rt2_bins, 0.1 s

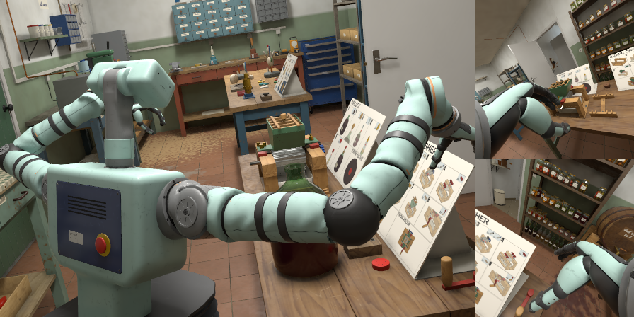R 470 -605 1058, 27 25 -93, 67 -74 0, 81, tips 13 -11 103, 20 90 104, 5 89 105. L 449 274 1122, 32 -40 -86, -92 8 -37, 36, tips 13 -15 104, 20 -63 105, 5 -64 106. Base. Camera -552 -879 1409, 74 62 -27, 60 -78 -15

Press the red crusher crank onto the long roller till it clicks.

0 128 128 128 128 128 128 0 128 128 128 128 128 128 128 128 128 128 128 128 128 128 128 141 128 128 128 128 128 128 128 128 128 122 120 130
